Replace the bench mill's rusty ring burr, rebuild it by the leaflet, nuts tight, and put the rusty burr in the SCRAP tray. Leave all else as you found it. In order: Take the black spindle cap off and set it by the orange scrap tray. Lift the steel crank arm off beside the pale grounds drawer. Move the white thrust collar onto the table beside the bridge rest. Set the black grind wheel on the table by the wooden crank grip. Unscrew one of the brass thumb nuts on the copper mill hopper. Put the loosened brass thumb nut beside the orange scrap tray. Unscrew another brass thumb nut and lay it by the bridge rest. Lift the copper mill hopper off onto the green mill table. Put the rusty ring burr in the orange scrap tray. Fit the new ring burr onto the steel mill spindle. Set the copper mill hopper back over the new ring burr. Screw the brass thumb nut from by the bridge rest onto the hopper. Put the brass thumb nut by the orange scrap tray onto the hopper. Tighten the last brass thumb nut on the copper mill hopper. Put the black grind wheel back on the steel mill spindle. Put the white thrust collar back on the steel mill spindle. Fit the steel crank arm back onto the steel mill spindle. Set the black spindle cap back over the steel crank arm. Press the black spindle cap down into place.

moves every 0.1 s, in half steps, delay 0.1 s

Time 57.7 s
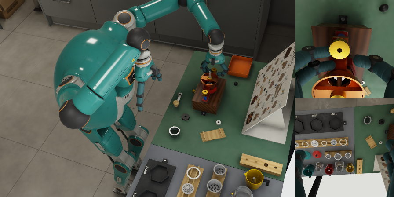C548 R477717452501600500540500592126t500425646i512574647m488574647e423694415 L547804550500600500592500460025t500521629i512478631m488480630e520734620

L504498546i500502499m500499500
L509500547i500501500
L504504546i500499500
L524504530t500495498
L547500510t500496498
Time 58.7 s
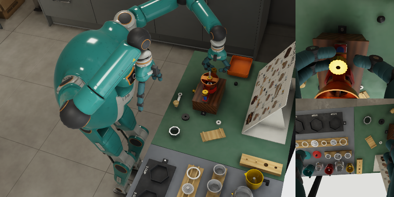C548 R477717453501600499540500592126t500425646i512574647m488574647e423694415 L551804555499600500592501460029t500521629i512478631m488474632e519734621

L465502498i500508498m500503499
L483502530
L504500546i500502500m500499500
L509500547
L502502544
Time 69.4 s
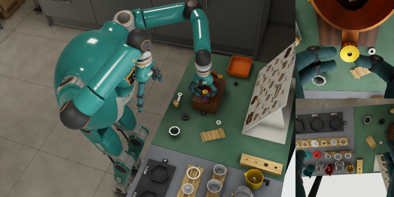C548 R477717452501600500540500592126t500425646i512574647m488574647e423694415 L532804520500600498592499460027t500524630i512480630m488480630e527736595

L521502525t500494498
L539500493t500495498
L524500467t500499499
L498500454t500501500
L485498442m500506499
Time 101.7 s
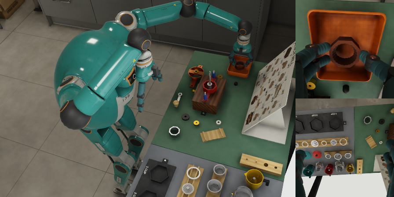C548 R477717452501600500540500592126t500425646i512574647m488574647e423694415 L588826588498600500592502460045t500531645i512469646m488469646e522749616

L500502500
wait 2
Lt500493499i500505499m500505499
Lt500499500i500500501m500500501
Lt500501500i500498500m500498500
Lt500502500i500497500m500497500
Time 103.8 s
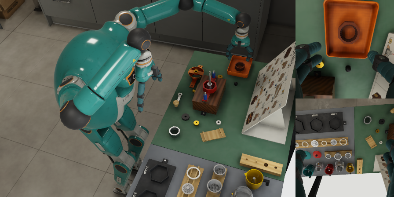C548 R477717452501600500540500592126t500425646i512574647m488574647e423694415 L583808582499600500593501462076t500547645i512454646m488454646e520739621

L436446430500496502500e494464503
L432458427500496502500
L430468428500496502500
L429470424500496500500
L427476422500496502500
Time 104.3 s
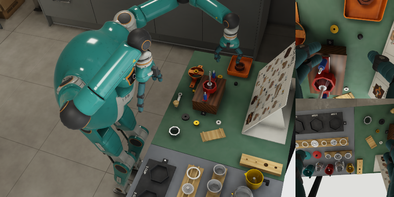C548 R477717452501600500540500592126t500425646i512574647m488574647e423694415 L565794564499600501594501466076t500547645i512454646m488454646e519731621

L426484420498494502500
L427490422
L427494422500496500500
L426496420500496502500e517494448
L426500418500496502500
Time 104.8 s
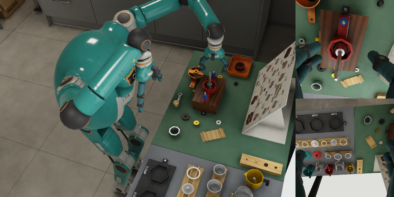C548 R477717452501600500540500592126t500425646i512574647m488574647e423694415 L545790542499600501595501470076t500547645i512454646m488454646e522730613

L426504420500496500500
L427510422500496500500
L427512422500496500500
L429518422500494502500
L427522422
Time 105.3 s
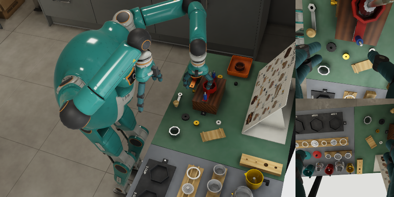C548 R477717452501600500540500592126t500425646i512574647m488574647e423694415 L524791520499600501596501473076t500547645i512454646m488454646e526730594

L429528424498496500500
L431534425498496500500e497514415
L434544429500496500500
L437552432500496500500
L446560441498496500500
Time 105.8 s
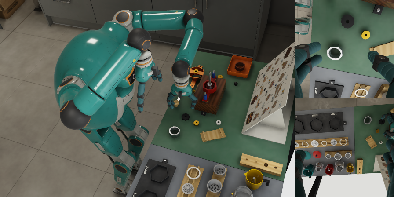C548 R477717452501600500540500592126t500425646i512574647m488574647e423694415 L504800499498600501597502477076t500547645i512454646m488454646e526735570

L457566455498496500500
L473560473
L490544488500498500500
L497524496
hold
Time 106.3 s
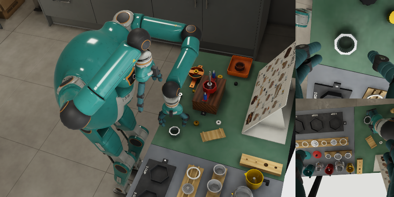C548 R477717452501600500540500592126t500425646i512574647m488574647e423694415 L494816489498600501598502480076t500547645i512454646m488454646e522744557

hold
hold
L502516500t500495500i500505500m500505500
L504532497
L502538498498500500500t500495500i500505500m500505500
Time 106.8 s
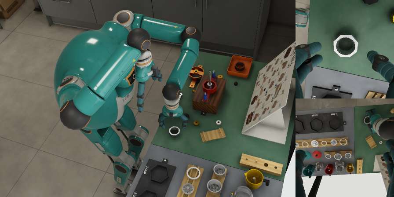C548 R477717452501600500540500592126t500425646i512574647m488574647e423694415 L494819488498600501598502481072t500545645i512456646m488456646e522746557

L502536498t500495500i500505500m500505500
L502532500t500495500i500505500m500505500
L500524500t500495500i500505500m500505500
L500514500t500495500i500505500m500505500
Lt500495500i500505500m500505500
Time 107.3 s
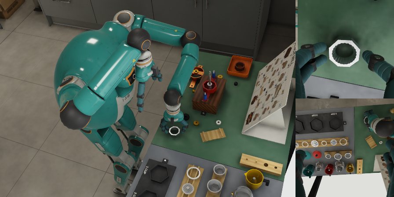C548 R477717452501600500540500592126t500425646i512574647m488574647e423694415 L495828488498600500598502481057t500537645i512463646m488463646e521751556

Lt500495500i500505500m500505500
Lt500495500i500505500m500505500
Lt500495500i500505500m500505500
Lt500499500i500501500m500501500
Lt500493498i500505499m500505499
Lt500487497i500509498m500509498
Lt500483495i500513497m500513497
hold
Lt500483495i500514497m500514497
hold
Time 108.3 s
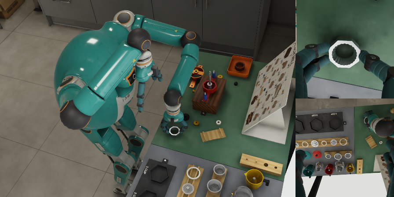C548 R477717452501600500540500592126t500425646i512574647m488574647e423694415 L495828488498600500598502481044t500530645i512469646m488469646e521752556

L500496500
L500484500
L502468502500498500500
L507448507
L513428514500496500500
L518414523500496500500
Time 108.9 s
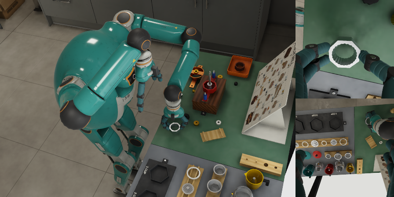C548 R477717452501600500540500592126t500425646i512574647m488574647e423694415 L496819489498600500598502482044t500530645i512469646m488469646e522748558

L526410532500496500500
L535412538500496500500
L540414541500494500500
L541418545
L546420549502496500500e503450558
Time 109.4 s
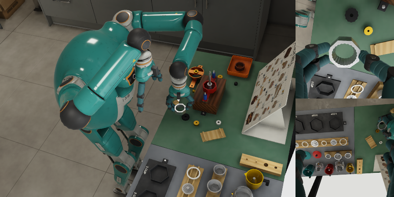C548 R477717452501600500540500592126t500425646i512574647m488574647e423694415 L505795499498600499599501486044t500530645i512469646m488469646e526734570

L549426554502494502500e499454561
L551430556500494500500
L553436557500496500500
L556440561500496500500
L561446564500494500500
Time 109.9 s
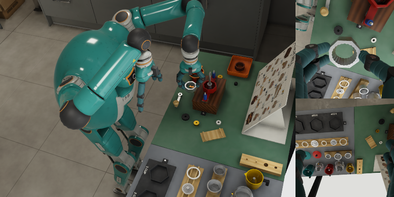C548 R477717452501600500540500592126t500425646i512574647m488574647e423694415 L519776514498600499600502491044t500530645i512469646m488469646e526723587

L563454566
L565466567502496500500
L564482570502494500500
L558510562500494500500
L548536550500496500500
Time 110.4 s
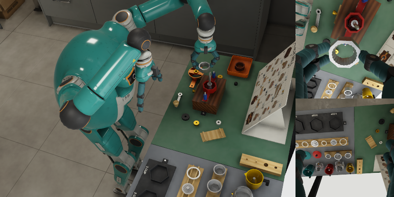C548 R477717452501600500540500592126t500425646i512574647m488574647e423694415 L536767532498600499600502496044t500530645i512469646m488469646e523720604

L528558529
L513568514500498500500
L505568503500498500500
L502564500
L500562498e502518502
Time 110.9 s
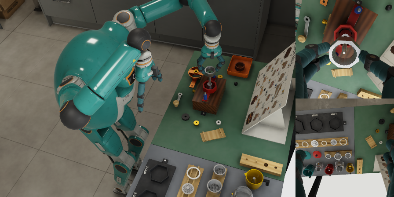C548 R477717452501600500540500592126t500425646i512574647m488574647e423694415 L542784538498600499600502498044t500530645i512469646m488469646e523727611

L498560500
L500550500
L500538500
L500520500
hold
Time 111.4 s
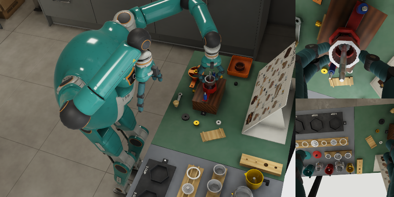C548 R477717452501600500540500592126t500425646i512574647m488574647e423694415 L542797538498600499600502498044t500530645i512469646m488469646e523733611

hold
hold
L500512500
L498528500502500500500
L498532500
L500526498
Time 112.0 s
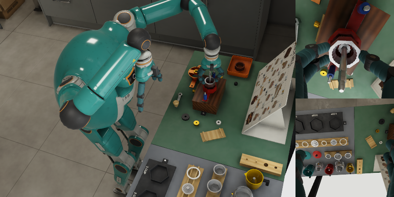C548 R477717452501600500540500592126t500425646i512574647m488574647e423694415 L542801538498600500600502498044t500530645i512469646m488469646e524735610

L500514500
hold
L500500500
hold
Lt500488497i500510498m500510498
Lt500496499i500504499m500504499
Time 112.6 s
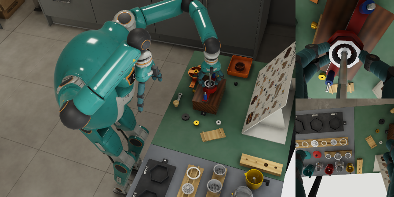C548 R477717452501600500540500592126t500425646i512574647m488574647e423694415 L542805538498600500600502498044t500531645i512469646m488469646e524737610

Lt500501500i500499500m500499500
Lt500502500i500498500m500498500
Lt500503500i500497500m500497500
Lt500504500i500496500m500496500
Lt500505500i500495500m500495500
Lt500504500
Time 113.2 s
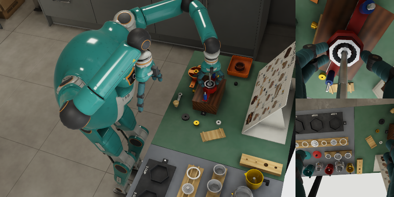C548 R477717452501600500540500592126t500425646i512574647m488574647e423694415 L542804538498600500600502498053t500535645i512465646m488465646e524737610

hold
hold
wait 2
L498480502500502500500t500509500i500492500m500492500
L497460507500506500500t500517500i500483500m500483500
L493446526500510500500t500521500i500479500m500479500
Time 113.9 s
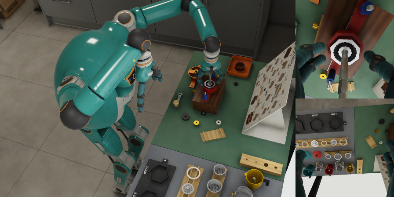C548 R477717452501600500540500592126t500425646i512574647m488574647e423694415 L541802538498600500600502497068t500543645i512458647m488458647e524736610

L484446548500514500500
L475462574500516500500
L470482589500518500500
L469504595500518500500
L470522593500518500500
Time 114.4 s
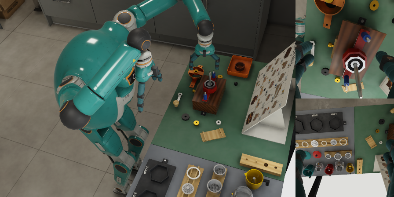C548 R477717452501600500540500592126t500425646i512574647m488574647e423694415 L536792556499600500598501482104t500561645i512440647m488440647e516729625

L471542587500520500500
L475556576500520500500
L481568561500518500500
L488572543500514500500
L492560524500512500500
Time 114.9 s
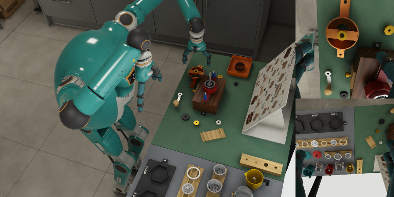C548 R477717452501600500540500592126t500425646i512574647m488574647e423694415 L529806577499600500594501465104t500561645i512440647m488440647e503728643

L498542509500508500500
L500522500
L500506500
hold
hold
L502516500t500494500i500504500m500504500e507500493
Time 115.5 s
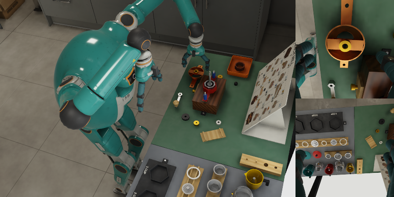C548 R477717452501600500540500592126t500425646i512574647m488574647e423694415 L528814579499600500592501461104t500561645i512440647m488440647e502731644

L502534500502500500500t500493500i500505500m500505500
L502538500i500505500m500505500
L500536500t500498500i500505500m500505500
L498532500i500505500m500505500
L500526500t500499500i500505500m500505500
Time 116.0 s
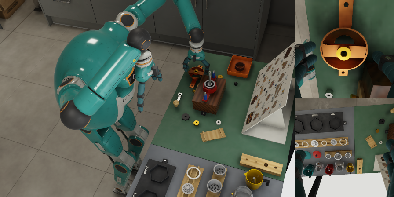C548 R477717452501600500540500592126t500425646i512574647m488574647e423694415 L529823579499600501592502461091t500555645i512446646m488446646e504733642

L500514500t500498500i500505500m500505500
Lt500497500i500505500m500505500
Lt500496500i500505500m500505500
Lt500496500i500505500m500505500
Lt500496500i500505500m500505500
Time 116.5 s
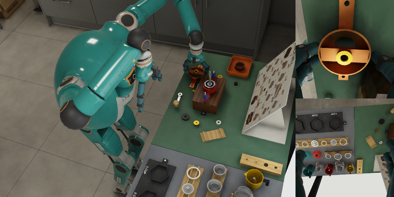C548 R477717452501600500540500592126t500425646i512574647m488574647e423694415 L529825579499600501592501461081t500551645i512453646m488454646e505735642

Lt500496500i500501500m500501500
L502500500t500498500i500502500m500502500
Lt500492500i500507500m500507500
Lt500486499i500513499m500513499
Lt500483499i500514499m500514499
L500498500t500482499i500516499m500516499
L500486500
L502470498
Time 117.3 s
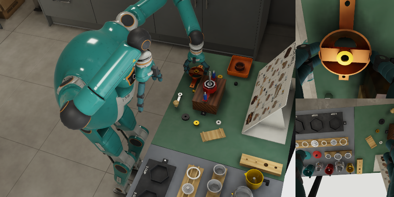C548 R477717452501600500540500592126t500425646i512574647m488574647e423694415 L529825579499600501592502461074t500548645i512456647m488457647e505735642

L502444491
L503424483
L507408472
L512402465
L515400459
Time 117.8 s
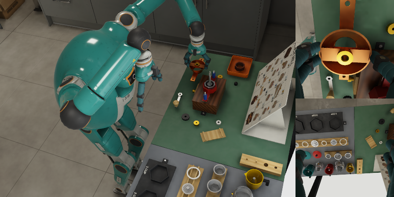C548 R477717452501600500540500592126t500425646i512574647m488574647e423694415 L530806574499600501592501461074t500548645i512457647m488457647e504730642

L514402453e524476465
L517404446
L518408444
L519414439
L521416435
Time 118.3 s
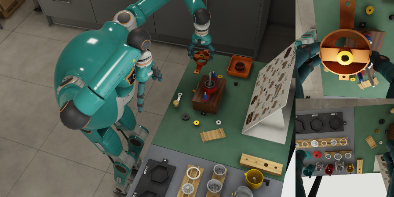C548 R477717452501600500540500592126t500425646i512574647m488574647e423694415 L535780560499600501592501461074t500548645i512457647m488457647e511724632

L522426431
L523438427
L522472431
L518508444
L512544465e515514469
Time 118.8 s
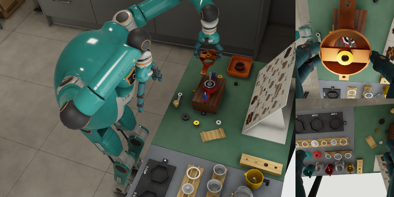C548 R477717452501600500540500592126t500425646i512574647m488574647e423694415 L540766542499600501592502461074t500548645i512457647m488457647e520721613

L507564482e508522490
L503562493e506524499
L500546498e502518502
L498522500
L500504500
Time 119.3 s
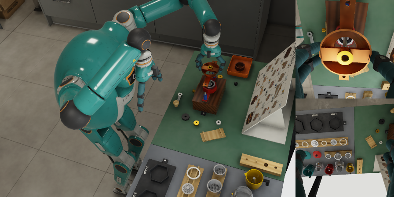C548 R477717452501600500540500592126t500425646i512574647m488574647e423694415 L542780538499600501592502461074t500548645i512457647m488457647e523726609

hold
hold
L500506500500500502500
L498516500
L498524500
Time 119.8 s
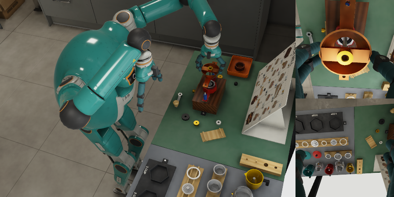C548 R477717452501600500540500592126t500425646i512574647m488574647e423694415 L542782538498600501592502461074t500548645i512457647m488457647e523727609

L498526500500502500500
L500534500
L500540500500500500500
L500534500
L500526500
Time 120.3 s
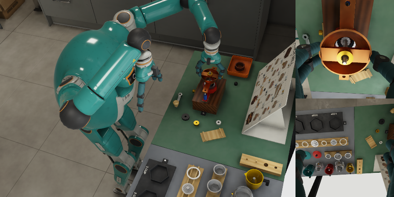C548 R477717452501600500540500592126t500425646i512574647m488574647e423694415 L541791538498600501592503460074t500548645i512457647m488457647e523731609

L500524500
L498526500
L500516500
hold
L500500500
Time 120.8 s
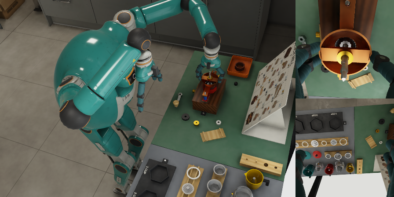C548 R477717452501600500540500592126t500425646i512574647m488574647e423694415 L542797538498600501592502460074t500548645i512457647m488457647e524734610

hold
L500502500t500483499i500514499m500514499
Lt500488501i500508500m500508500
Lt500503504i500496503m500496503
Lt500518503i500478502m500478502
Lt500525499i500473499m500473499
Lt500521497i500481498m500481498
Li500488497m500488497
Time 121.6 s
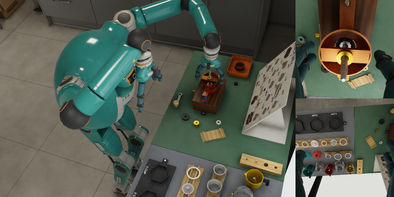C548 R477717452501600500540500592126t500425646i512574647m488574647e423694415 L542797538498600501592503460109t500564648i512438649m488438649e524734610

hold
Lt500502499
L500498498500498500500t500496500i500504500m500504500
L494488489500492500500t500488500i500512500m500512500
L487482476500486500500t500488500i500512500m500512500
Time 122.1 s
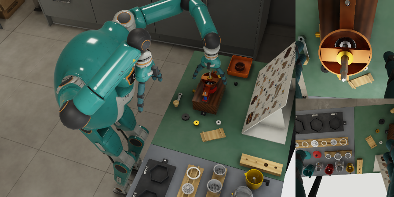C548 R477717452501600500540500592126t500425646i512574647m488574647e423694415 L541797538498600501592503461126t500574646i512428647m488428647e524734609

L478496455500478500500t500490499i500511499m500511499
L468514437500470500500t500494500i500511500m500511500
L465530429500464500500t500495500i500512500m500512500
L462538428500462500500t500495500i500512500m500512500
L465546429500464500500t500493500i500512496m500512496e510520433
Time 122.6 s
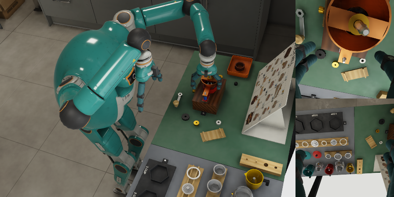C548 R477717452501600500540500592126t500425646i512574647m488574647e423694415 L535798524498600501599502483094t500558646i512447647m488447647e526736598

L465550431500464500500t500492499i500512490m500512490
L465554433500462500500t500491499i500513485m500513485
L468556437500462500500t500491497i500504493m500504493
L472558448498466500500t500491493i500503494m500503494
L478556457498470500500t500490490
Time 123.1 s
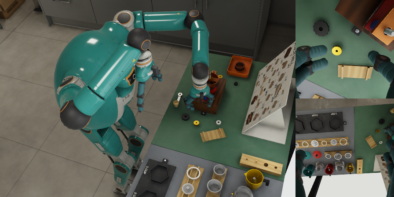C548 R477717452501600500540500592126t500425646i512574647m488574647e423694415 L525812506497600500598503519062t500546645i512467634m488467634e528743580

L487548472500478500500t500493491
L493534485500486498500t500496494
L497516494498492498500t500498495
Lt500498498i500501499m500501499
L500500502500500500500t500497502i500504499m500504499
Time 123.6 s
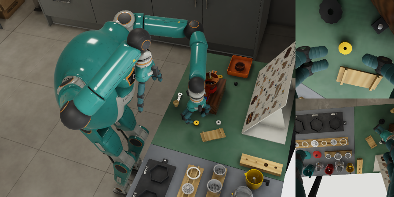C548 R477717452501600500540500592126t500425646i512574647m488574647e423694415 L521823499498600499593502537050t500535632i512468631m488468631e526750573

Lt500499499i500500499m500499500
L500504500t500497497i500504500m500504500
L502518500t500496497i500505500m500505500
L502532500
L500538500t500495500i500505500m500505500
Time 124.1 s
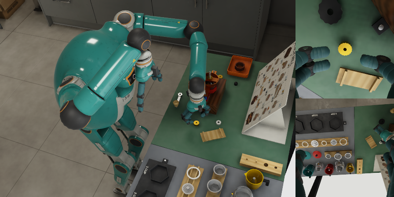C548 R477717452501600500540500592126t500425646i512574647m488574647e423694415 L521825499498600499593502537042t500531630i512472630m488472631e526751573

L500536500t500495500i500505500m500505500
L500532500m500505500
L500526500t500497499i500505500m500505500
L500514500t500497499i500504500m500505500
L500504500t500497500i500504500m500505500
